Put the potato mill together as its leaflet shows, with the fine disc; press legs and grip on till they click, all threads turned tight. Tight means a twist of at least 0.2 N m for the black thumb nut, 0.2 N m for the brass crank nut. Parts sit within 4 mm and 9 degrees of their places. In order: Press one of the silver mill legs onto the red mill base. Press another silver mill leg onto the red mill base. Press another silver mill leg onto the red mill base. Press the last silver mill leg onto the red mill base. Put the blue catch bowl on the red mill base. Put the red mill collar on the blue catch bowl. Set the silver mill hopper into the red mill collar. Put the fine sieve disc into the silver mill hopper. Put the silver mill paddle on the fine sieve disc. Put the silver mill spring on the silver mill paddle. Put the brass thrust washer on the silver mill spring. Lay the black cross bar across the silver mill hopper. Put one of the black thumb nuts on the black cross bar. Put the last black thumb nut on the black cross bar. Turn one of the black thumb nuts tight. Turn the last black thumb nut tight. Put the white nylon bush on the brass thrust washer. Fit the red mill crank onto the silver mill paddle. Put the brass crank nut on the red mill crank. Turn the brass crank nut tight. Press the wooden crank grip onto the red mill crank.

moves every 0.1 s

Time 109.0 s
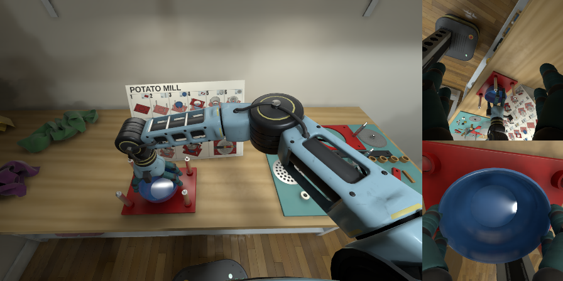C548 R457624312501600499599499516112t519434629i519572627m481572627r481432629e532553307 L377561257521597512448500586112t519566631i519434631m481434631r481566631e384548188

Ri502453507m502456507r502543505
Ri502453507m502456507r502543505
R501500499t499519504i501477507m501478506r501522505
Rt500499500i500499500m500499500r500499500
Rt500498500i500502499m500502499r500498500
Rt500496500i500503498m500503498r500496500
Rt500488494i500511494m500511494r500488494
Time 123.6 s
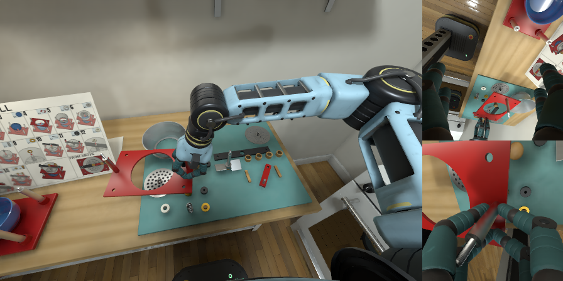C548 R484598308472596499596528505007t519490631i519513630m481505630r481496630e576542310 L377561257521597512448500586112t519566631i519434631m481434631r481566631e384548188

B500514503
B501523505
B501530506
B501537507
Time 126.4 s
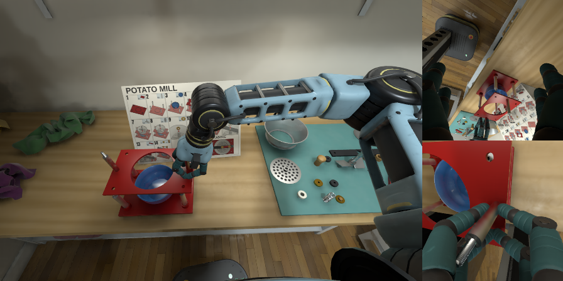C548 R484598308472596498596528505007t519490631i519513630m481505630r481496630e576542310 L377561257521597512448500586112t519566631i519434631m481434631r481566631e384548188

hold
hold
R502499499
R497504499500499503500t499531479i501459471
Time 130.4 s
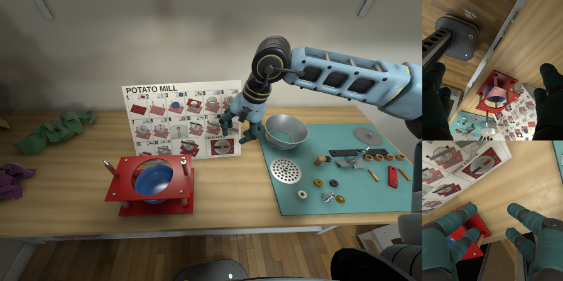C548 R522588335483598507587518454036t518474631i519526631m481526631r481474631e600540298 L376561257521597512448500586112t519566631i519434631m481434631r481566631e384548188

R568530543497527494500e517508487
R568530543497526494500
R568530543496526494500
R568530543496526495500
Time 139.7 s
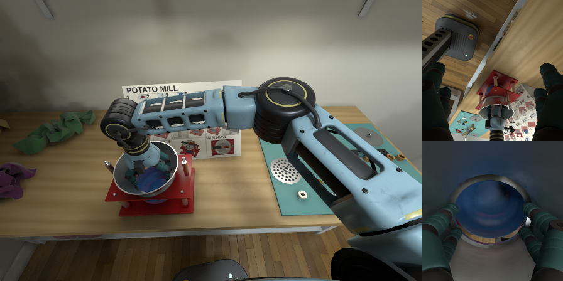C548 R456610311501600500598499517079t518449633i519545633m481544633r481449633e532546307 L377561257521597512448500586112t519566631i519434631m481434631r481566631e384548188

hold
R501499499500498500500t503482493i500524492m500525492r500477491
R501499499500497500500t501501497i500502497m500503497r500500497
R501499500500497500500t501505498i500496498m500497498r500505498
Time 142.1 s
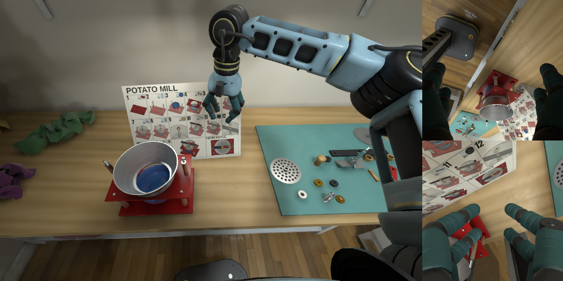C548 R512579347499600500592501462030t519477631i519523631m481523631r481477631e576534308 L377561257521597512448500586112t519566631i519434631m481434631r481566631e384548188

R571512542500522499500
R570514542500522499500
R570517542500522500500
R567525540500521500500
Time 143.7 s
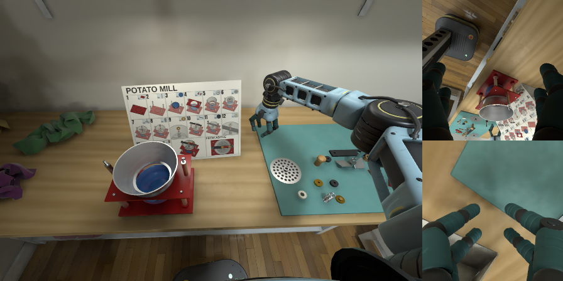C548 R554625374499600499564500424030t519477631i519523631m481523631r481477631e587555306 L377561257521597512448500586112t519566631i519434631m481434631r481566631e384548188

hold
hold
hold
B500495499
B500486497
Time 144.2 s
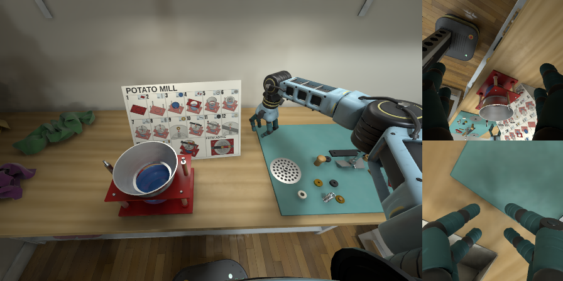C548 R554625374499600499564500424030t519477631i519523631m481523631r481477631e588555306 L377561257521597512448500586112t519566631i519434631m481434631r481566631e384548188

B500476495
B499467493
B499458491
B499450490
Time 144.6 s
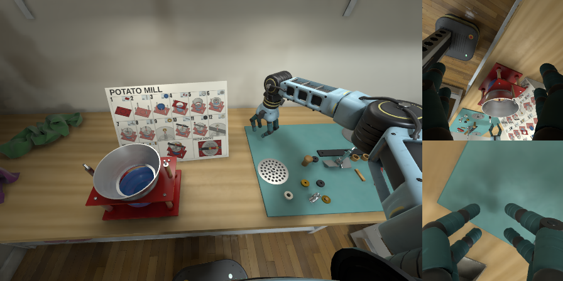C548 R555625374499600499564500424030t519477631i519523631m481523631r481477631e591555306 L377561257521597512449500586112t519566631i519434631m481434631r481566631e387548189

B499443489
B499438487
B499433486
B498430486
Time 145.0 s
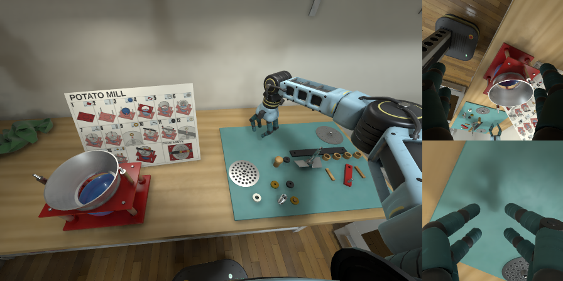C548 R555625374499600499564500424030t519477631i519523631m481523631r481477631e588555306 L377561257521597512449500586112t519566631i519434631m481434631r481566631e384548188

B498429485
R501499498 B498430485
B499431486
B499434487
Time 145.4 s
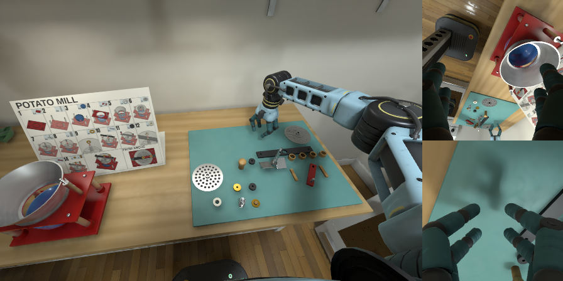C548 R554625374499600499564500424030t519477631i519523631m481523631r481477631e587555306 L376561257521597512448500586112t519566631i519434631m481434631r481566631e383548188

B499438487
B498444488
B499451490
B499459491
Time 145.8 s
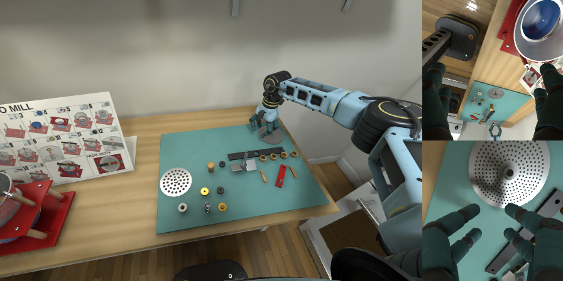C548 R554625374499600499564500424030t519477631i519523631m481523631r481477631e586555306 L376560257520597512448500586112t519566631i519434631m481434631r481566631e383548187

B499468493
B499477495
B500487498
hold
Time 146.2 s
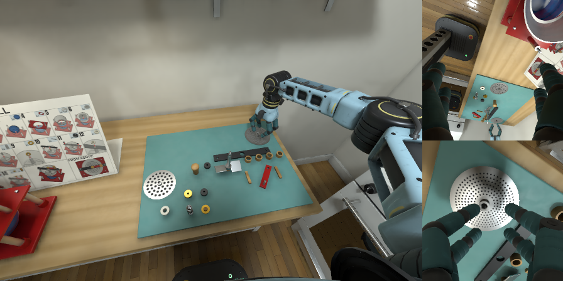C548 R554625374499600499564500424030t519477631i519523631m481523631r481477631e586555306 L376560257520597512448500586112t519566631i519434631m481434631r481566631e383548187

hold
hold
hold
hold
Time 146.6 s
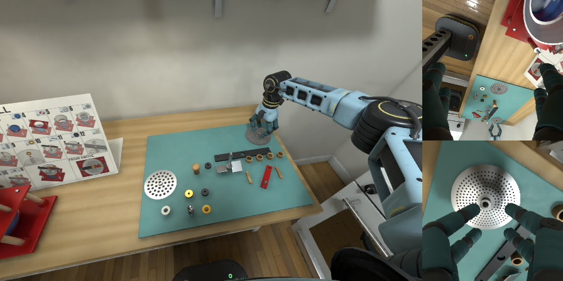C548 R554625374499600499564500424030t519477631i519523631m481523631r481477631e588555306 L377561257521597512449500586112t519566631i519434631m481434631r481566631e384548188

hold
hold
hold
R493503501500499500500
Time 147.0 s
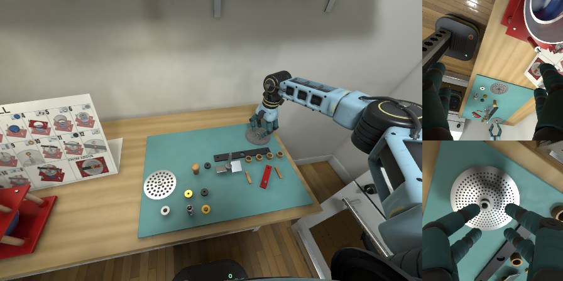C548 R554625374499600499564500424030t519477631i519523631m481523631r481477631e587555306 L376561257521597512448500586112t519566631i519434631m481434631r481566631e384548188

R487507503501498499500
R487516503
R492522501
R497523499
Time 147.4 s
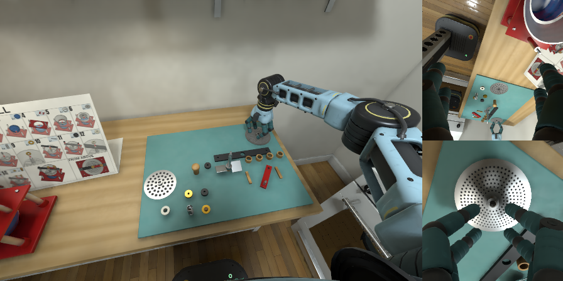C548 R551628375500600500566500425030t519477631i519523631m481523631r481477631e583557308 L377561257521597512448500586112t519566631i519434631m481434631r481566631e384548188

R500518499
R501510499
R501504499
hold
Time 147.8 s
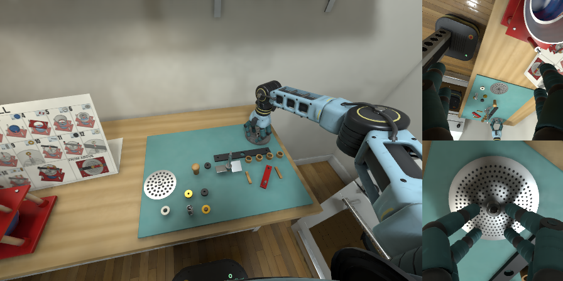C548 R550634375500600500566500425030t519477631i519523631m481523631r481477631e582559308 L377561257521597512448500586112t519566631i519434631m481434631r481566631e384548188

hold
R501501499500499500500t500512500i500488500m500489500r500512500
R501501499500498500500
R502501499500497500500t500506500i500494500m500494500r500506500
R502501499500496500500t500503498i500492497m500493497r500508497
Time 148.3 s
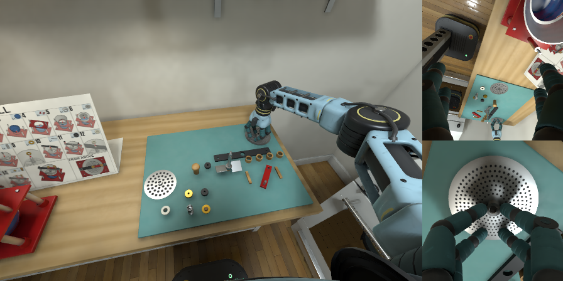C548 R550634375500600500567500425015t519486631i519516632m481515631r481485631e582559308 L377561257521597512448500586112t519566631i519434631m481434631r481566631e384548188

R502501499500496500500t500510495i500482492m500485493r500515493
R501501499500496501500t500517491i500473485m500476486r500524486
R501500499500496501500m500479489
Rt500518492i500473486m500483491r500517490
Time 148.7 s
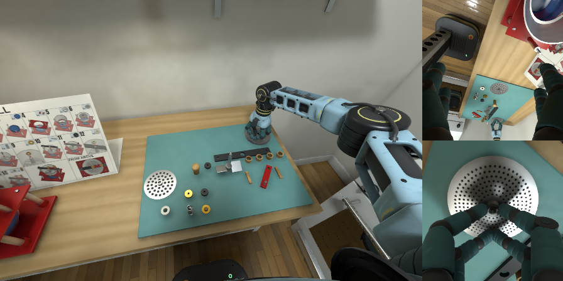C548 R550634375500600500570500429011t519487630i519514630m481506627r481495627e582560308 L376561257521597512448500586112t519566631i519434631m481434631r481566631e384548188

R501498499500498500500
R501495499
R500481498500499500500
R498465496500498500500
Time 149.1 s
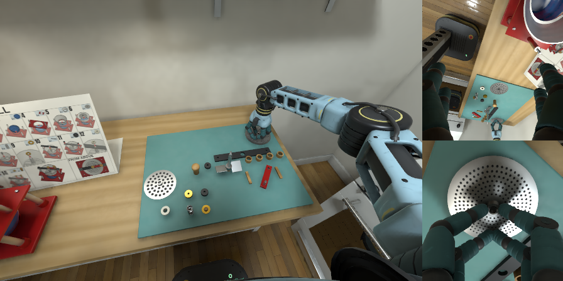C548 R550633374500600500572500430011t519488630i519514630m481505627r481495627e583559307 L377561257521597512448500586112t519566631i519434631m481434631r481566631e384548187

R489449489500495500500
R478440480500490500500
R462445469500485500500
R451455460499480500500
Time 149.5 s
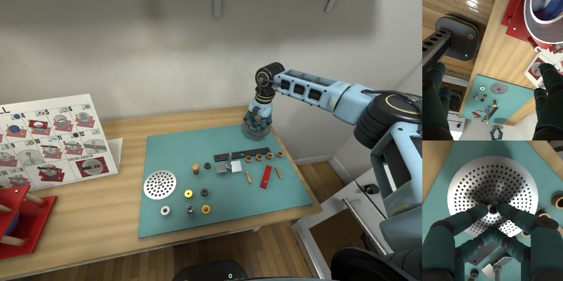C548 R544615369500600501578500438011t519488630i519515630m481505627r481495627e587551306 L376561257521597512449500586112t519566631i519434631m481434631r481566631e384548187

R444467454499477499500
R440473452499475499500
R439476450499474500500e482487507
R441477451499475500500
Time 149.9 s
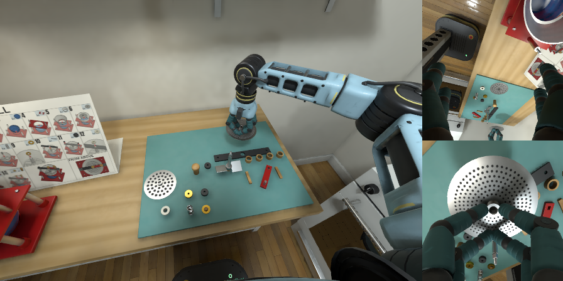C548 R524604353501600501593499462011t519488630i519515630m481505627r481495627e585546307 L377561257521597512448500586112t519566631i519434631m481434631r481566631e384548188

R451480458499479500500
R462485467499484500500
R478491480499490500500
R490496490
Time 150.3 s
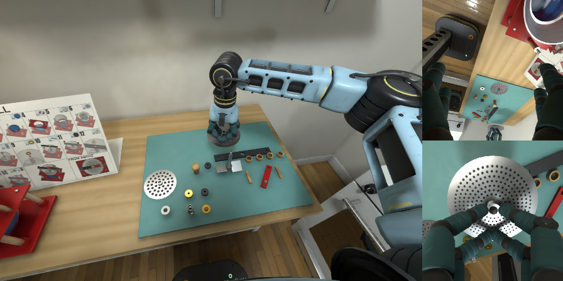C548 R510599342502600501598499481011t519488630i519515630m481505627r481495627e579543310 L377561257521597512448500586112t519566631i519434631m481434631r481566631e384548188

hold
hold
hold
hold
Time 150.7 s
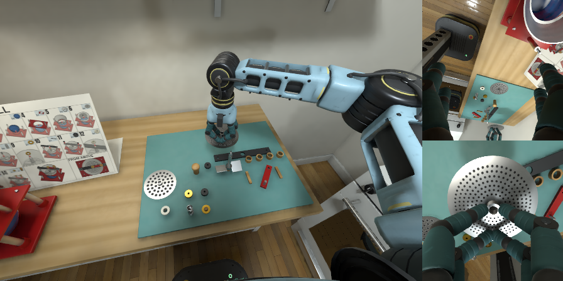C548 R508599341502600500599498484011t519488630i519515630m481505627r481495627e578543310 L377561257521597512449500586112t519566631i519434631m481434631r481566631e384548188

B500504501
B500510502
B500518503
B500526504
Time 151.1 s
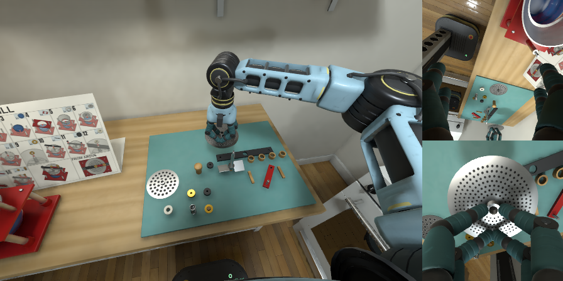C548 R508599341501600500599499484011t519488630i519515630m481505627r481495627e576543309 L376560257520597512448500586112t519566631i519434631m481434631r481566631e383548187

B501534506
B501540507
B501546508
B500551509
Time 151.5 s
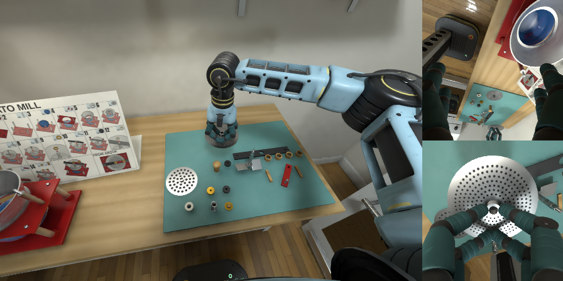C548 R508599341501600500599499484011t519488630i519515630m481505627r481495627e575543309 L376560257521597512448500586112t519566631i519434631m481434631r481566631e381548187

B500555510
B500559511
B501562511
Rt500516493i500472485 B501564511
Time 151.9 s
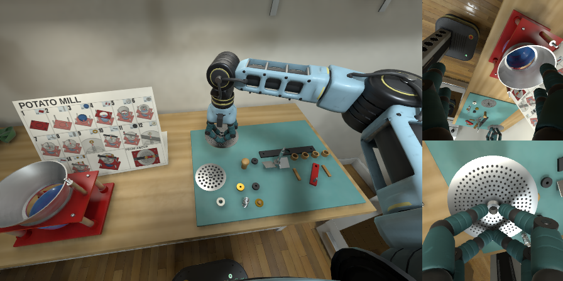C548 R508599341501600500599499484011t519488630i519515630m481505627r481495627e577543310 L376560257521597512448500586112t519566631i519434631m481434631r481566631e384548188

B500565512
B500565512
B500564511
R502498499 B500562511
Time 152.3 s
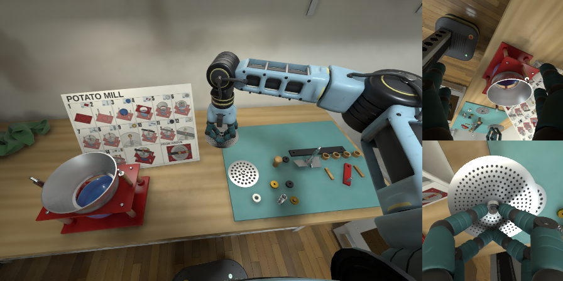C548 R508599341502600500599498484011t519487630i519514630m481505627r481495627e574543309 L377561257521597512448500586112t519566631i519434631m481434631r481566631e381548187

B500559511
B501556510
B501552509
B501546508
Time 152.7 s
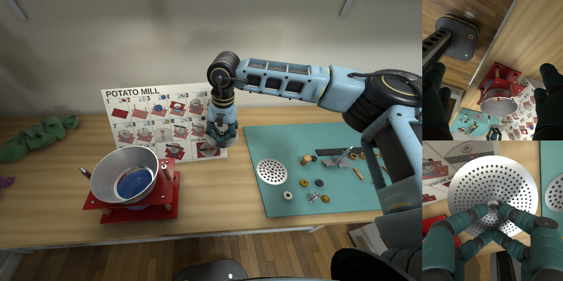C548 R509599341502600500599498484011t519487630i519514630m481505627r481495627e578543310 L377561257521597512448500586112t519566631i519434631m481434631r481566631e384548188

B500540507
B500533506
B500526505
B500519504
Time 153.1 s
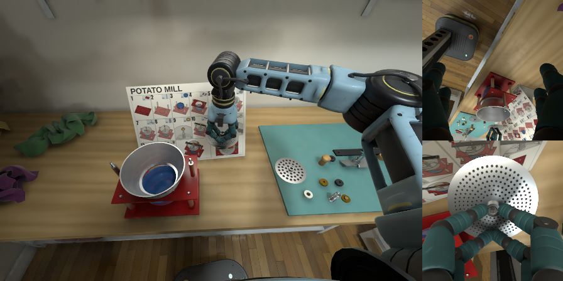C548 R509599341502600500599498484011t519487630i519514630m481505627r481495627e579543310 L377561257521597512449500586112t519566631i519434631m481434631r481566631e385548188

B500512502
hold
hold
hold
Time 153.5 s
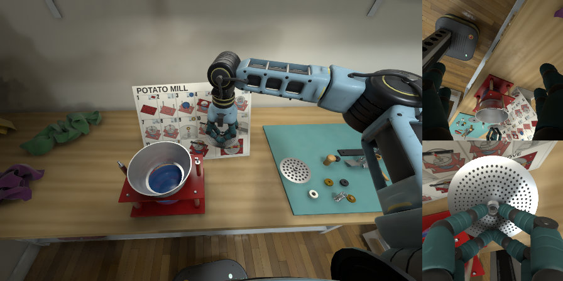C548 R509599341502600500599498484011t519487630i519514630m481505627r481495627e579543310 L377561257521597512449500586112t519566631i519434631m481434631r481566631e385548188

hold
hold
R495481495500498500500
R489465490500495500500
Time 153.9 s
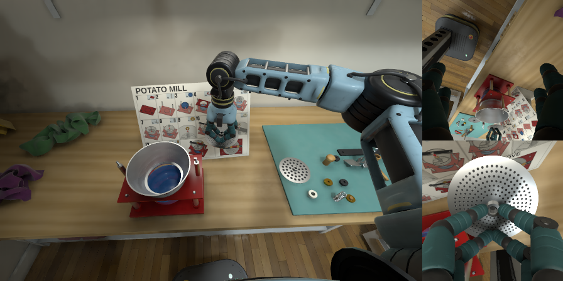C548 R508599341502600500599498484011t519487630i519514630m481505627r481495627e577543310 L376561257521597512448500586112t519566631i519434631m481434631r481566631e384548188

R473457477500489500500
R457461464500482500500
R444469454500477500500
R438475450500475500500
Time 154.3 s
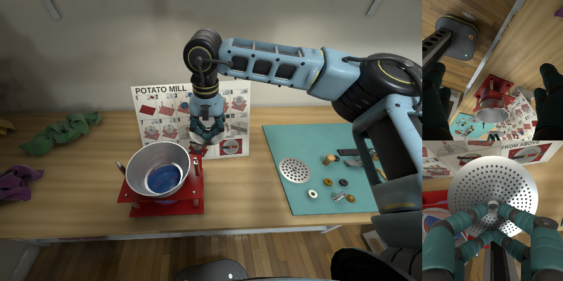C548 R495584330502600500600498502011t519487630i519514630m481505627r481495627e568537311 L376561257521597512448500586112t519566631i519434631m481434631r481566631e384548188

R436480448500474500500
R437487448500474500500
R444508452500476500500
R453531460500480501500
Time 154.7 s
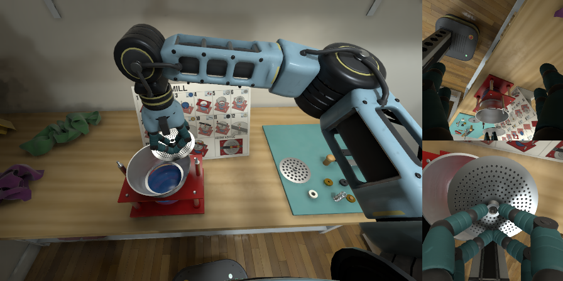C548 R476579315503600501596497529011t519487630i519514630m481505627r481495627e549534310 L377561257521597512448500586112t519566631i519434631m481434631r481566631e384548188

R470545474500487501500
R486547487
R497541496
R501534499
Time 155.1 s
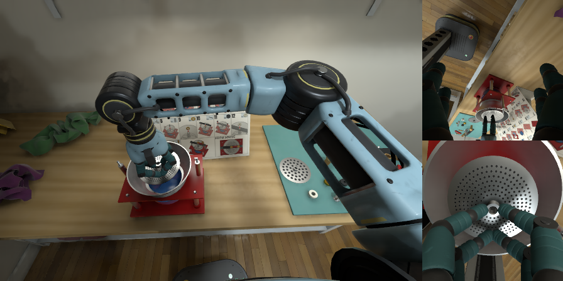C548 R466595306503600501590497543011t519487630i519514630m481505627r481495627e541540310 L377561257521597512448500586112t519566631i519434631m481434631r481566631e384548188

R502523499
R501512499
R501504499
hold
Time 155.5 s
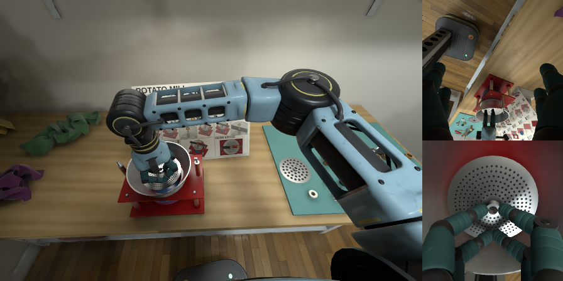C548 R466601306502600501590498543011t519487630i519514630m481505627r481495627e541543310 L377561257521597512449500586112t519566631i519434631m481434631r481566631e384548188

hold
hold
R503504499500500501500
R503508499499500502500
